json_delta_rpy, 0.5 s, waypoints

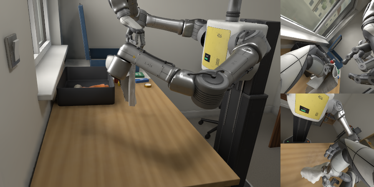R 552 -15 354, 6 -6 -100, -72 69 -8, 31, tips 15 27 134, 26 74 135, 7 74 136, -11 44 71. L 602 -1 297, -66 -72 -19, -74 68 0, 0, tips 18 -47 133, 25 -61 135, 5 -56 133, -11 -46 61. Base. Camera 791 1065 551, -24 -90 -36, -97 23 5

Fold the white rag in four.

{"right": {"grip": 0.34, "thumb": {"thumb_x": 0.0, "thumb_y": -2.1, "thumb_z": 0.0}, "index": {"index_x": 0.0, "index_y": 2.1, "index_z": 0.0}, "middle": {"middle_x": 0.0, "middle_y": 2.1, "middle_z": 0.0}, "ring": {"ring_x": 0.0, "ring_y": -0.2, "ring_z": 0.2}}, "left": {"position": {"x": 0.0, "y": 0.1, "z": 0.1}, "thumb": {"thumb_x": 2.0, "thumb_y": -22.6, "thumb_z": -10.3}, "index": {"index_x": -2.7, "index_y": 13.4, "index_z": -5.3}, "middle": {"middle_x": 0.4, "middle_y": 9.5, "middle_z": -5.0}, "ring": {"ring_x": 0.0, "ring_y": 0.2, "ring_z": 0.0}}}
